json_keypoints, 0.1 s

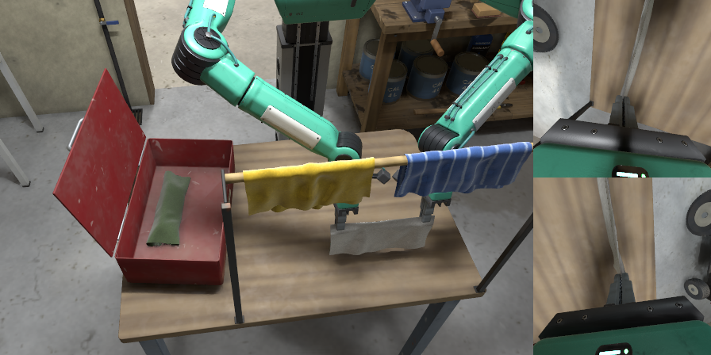R 678 -63 147, 24 0 -97, 97 0 24, 2. L 685 151 148, 25 1 -97, -97 0 -25, 2. Base. Camera 1288 -324 1091, -63 9 -77, 14 99 0
{"right": {"points": [648.3, -62.9, 263.5, 666.9, -62.9, 144.4, 688.2, -62.8, 149.8]}, "left": {"points": [655.2, 149.8, 263.9, 674.2, 150.8, 144.9, 695.3, 150.8, 150.3]}, "base": [0.0, 0.0, 0.000]}

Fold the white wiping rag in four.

{"right": {"points": [649.4, -70.6, 262.3, 668.3, -70.9, 143.3, 689.2, -70.9, 148.6]}, "left": {"points": [655.8, 141.8, 262.6, 675.5, 142.7, 143.8, 696.2, 142.7, 149.1]}, "base": [0.0, -0.1, 0.000]}
